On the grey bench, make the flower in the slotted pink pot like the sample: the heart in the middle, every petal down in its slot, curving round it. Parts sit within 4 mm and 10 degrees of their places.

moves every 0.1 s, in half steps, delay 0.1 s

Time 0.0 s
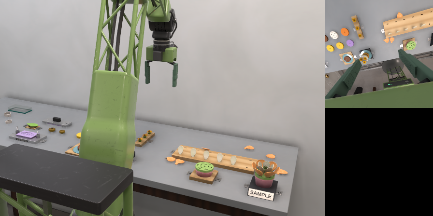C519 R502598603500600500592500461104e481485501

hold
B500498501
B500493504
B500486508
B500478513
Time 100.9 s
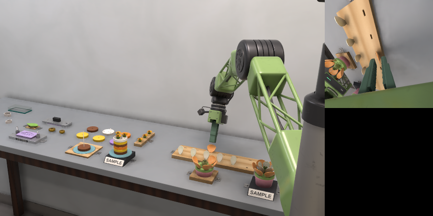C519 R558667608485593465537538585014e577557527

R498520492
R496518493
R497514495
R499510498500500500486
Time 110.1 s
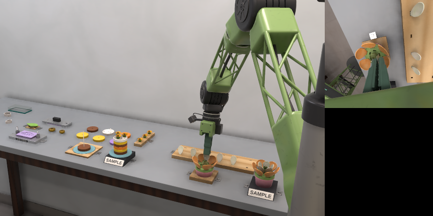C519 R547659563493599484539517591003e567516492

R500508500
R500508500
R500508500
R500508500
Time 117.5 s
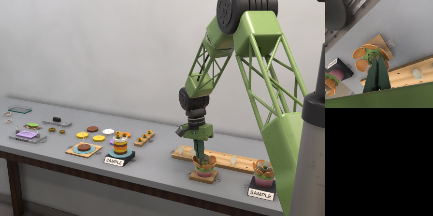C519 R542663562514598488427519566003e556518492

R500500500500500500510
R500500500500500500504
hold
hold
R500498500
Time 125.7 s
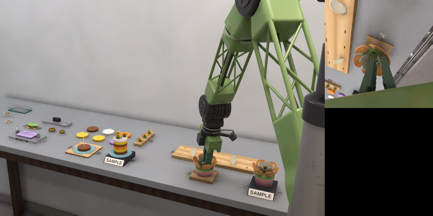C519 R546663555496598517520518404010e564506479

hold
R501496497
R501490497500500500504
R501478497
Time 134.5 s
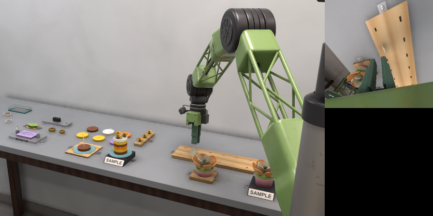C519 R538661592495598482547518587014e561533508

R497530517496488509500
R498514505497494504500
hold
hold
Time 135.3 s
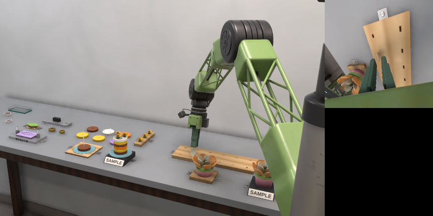C519 R538667595491597478538524589014e562541515

R498516496
R498510496
R499508498500500500486
hold
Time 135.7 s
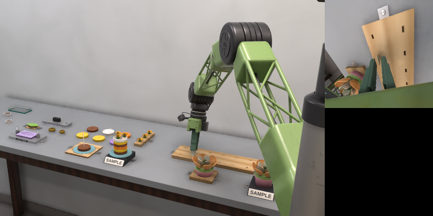C519 R537670595490597477538525589014e562543516

hold
hold
hold
hold
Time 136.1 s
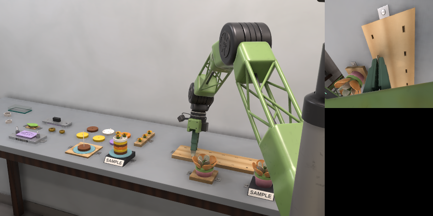C519 R537670594490597477538525589003e562543516

R500498500
R500480500502500499500
R503460496502504499500
R506442481506518499500
R512436462508536498500
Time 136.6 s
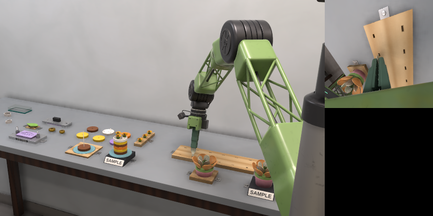C519 R537666594490597478539524589003e562540514

R519436441508558498500
R526450427505576497500
R527464417504584498500
R528476414502586499500
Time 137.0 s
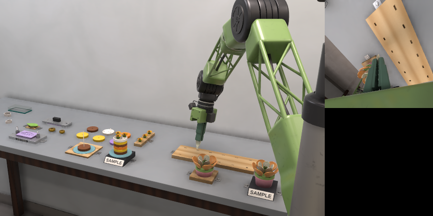C519 R541654582485598489572519566003e567522499

R529492420500582500500
R526504428497574499500
R521520440497560499500
R515532454496546500500
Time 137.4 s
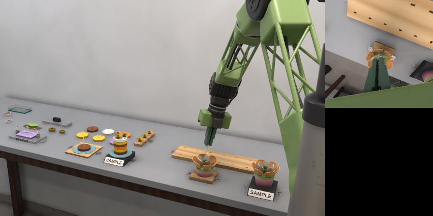C519 R547651565482598500598518512003e572508483

R508538476496526500500
R504536494
R500522500
hold
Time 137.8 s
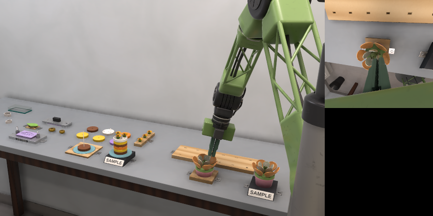C519 R549659559482598502598518490003e572508484

hold
hold
hold
R500504500
R500508500
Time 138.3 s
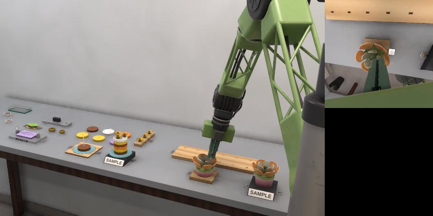C519 R549659558482598502598518490003e572508484

R500510500497498499500
R500508500
R500510500500500500500
R500508500
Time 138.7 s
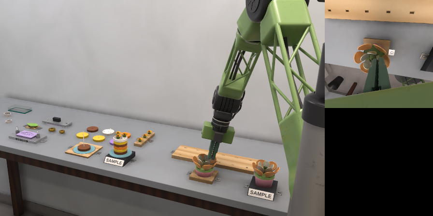C519 R549661559483598501598517491003e572509486

R500508500
R500506500
hold
hold
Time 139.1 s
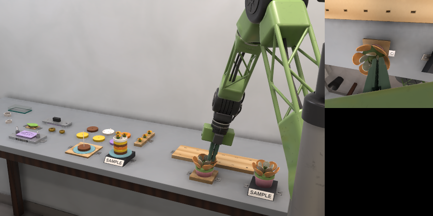C519 R549663559483598501598517491003e572510487

R500500500500500500510
R500500500500500500504
hold
R500498500
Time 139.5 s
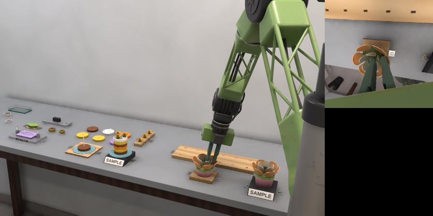C519 R549663559483598501598518491012e572510487

hold
R502494499
R502488499
R504476500
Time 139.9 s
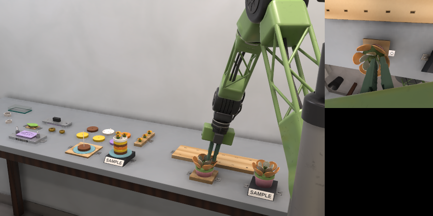C519 R550662558483598501598517491010e572510486

R504468500503500501540
R504454500503500501540
R504442500503502501540
R501440502500502500540
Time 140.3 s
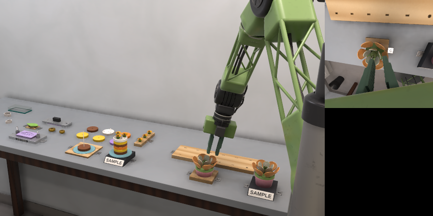C519 R551653558482598503598518491027e573506481

R496446502497500499540
R494460501497498499540
R493472499497498499540
R496486500498500501527
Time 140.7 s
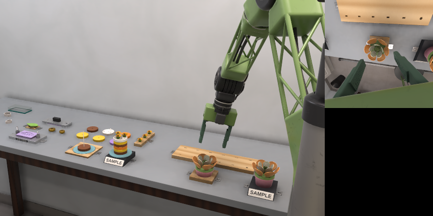C519 R550643559483598502598518491084e574501475

R500496500500500500500
hold
hold
hold
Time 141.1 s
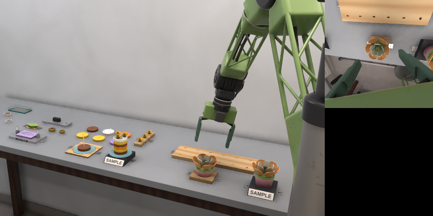C519 R550642559483598501598517491104e574501474

hold
hold
hold
hold
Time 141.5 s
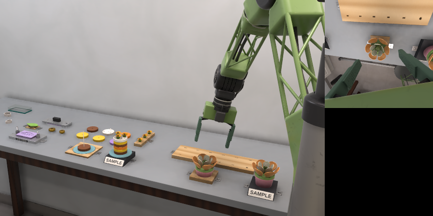C519 R550642559483598501598517491104e574501474

hold
hold
hold
hold
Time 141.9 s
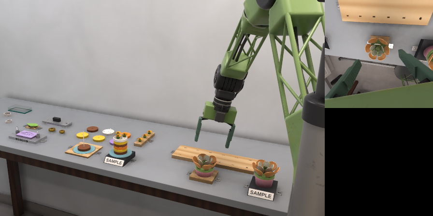C519 R550642559483598501598517491104e574501474

done
